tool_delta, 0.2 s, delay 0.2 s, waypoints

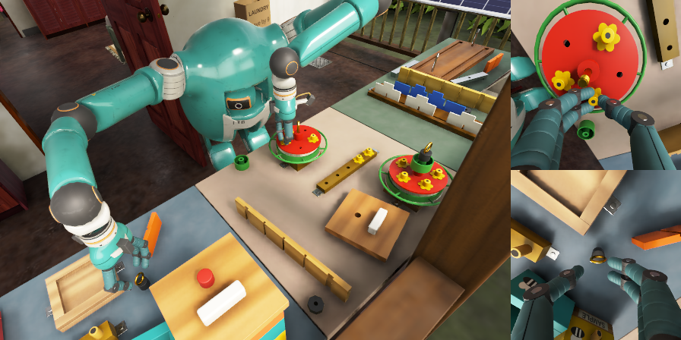R -325 582 297, 1 100 -2, 24 2 97, 34, tips 0 -26 146, 12 25 146, -12 25 146. L 33 559 690, -2 100 2, 18 2 -98, 3, tips 0 10 145, 12 -10 146, -12 -10 146. Base. Camera 654, -7 70 71, 99 10 0

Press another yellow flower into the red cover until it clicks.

R500500501500500501499t500500500i500500500m500500500 L506499513500501501497t500493497i500506498m500505498 B500500500
